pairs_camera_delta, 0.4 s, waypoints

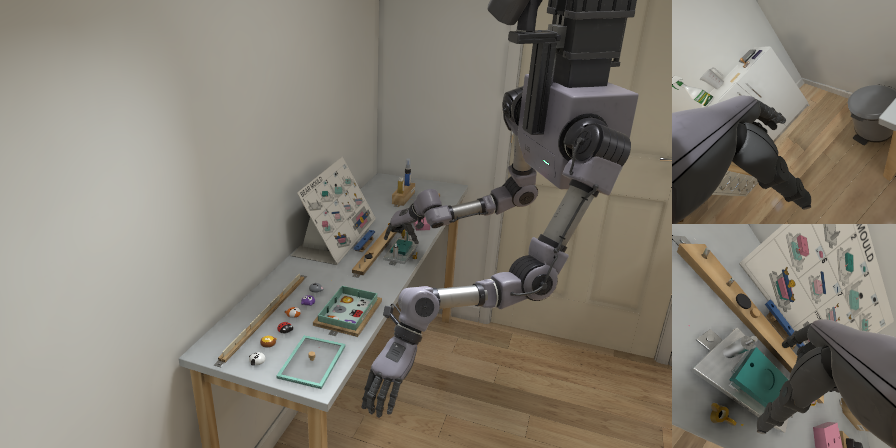R 245 54 2176, 11 73 67, -92 -19 35, 71, tips 15 -12 123, 26 105 125, 5 43 74, -11 40 66, -27 38 59. L 112 390 1340, 0 90 43, 66 -32 68, 96, tips 15 12 123, 26 -105 124, 5 -106 125, -16 -106 122, -40 -102 103. Base. Camera 1048, -2 -90 -43

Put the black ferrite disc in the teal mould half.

R: position x=-21 y=-15 z=-19 rotation rx=+0.5 ry=+0.2 rz=+0.5 grip=-12 thumb thumb_x=+0 thumb_y=+8 thumb_z=+2 index index_x=-1 index_y=-11 index_z=+1 middle middle_x=+0 middle_y=+0 middle_z=+0 ring ring_x=+0 ring_y=+0 ring_z=+0 little little_x=+0 little_y=+0 little_z=+0 | L: position x=+0 y=+0 z=+0 | base forward=+0 left=+0 turn_left=+0.0
